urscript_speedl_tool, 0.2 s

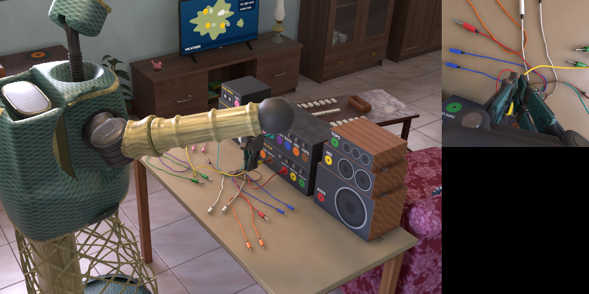R 134 1225 1883, -2 100 0, -66 -1 75, 5. Base. Camera 1350, 1 52 86, 100 -1 0

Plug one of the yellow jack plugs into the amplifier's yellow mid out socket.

speedl(in_tool([-0.118, -0.207, 0.124, 0.02, 0.01, 0.42]), a=5)
rq_move(255)
set_base([0.000, 0.000, 0.00])
